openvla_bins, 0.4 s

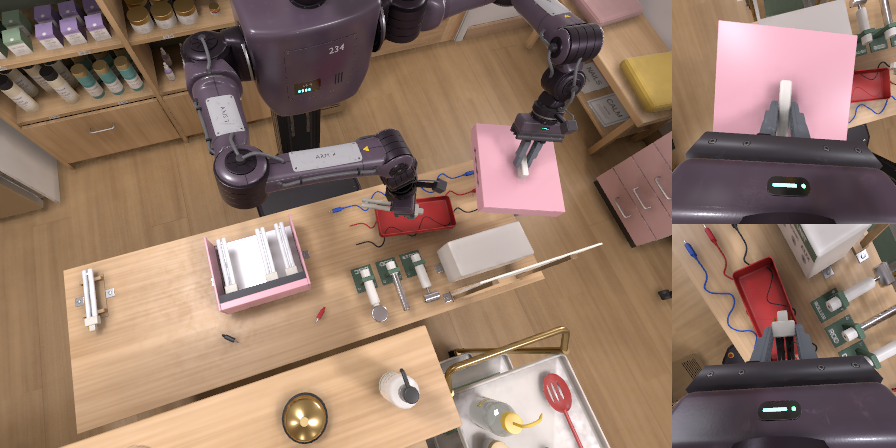R 199 -41 972, 33 36 87, -15 93 -33, 31. L 479 -160 942, -7 73 68, -100 -6 -4, 16. Base. Camera 1035, 5 -33 -94

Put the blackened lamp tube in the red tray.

182 119 163 129 119 104 0 165 116 135 129 123 113 1 128 128 128
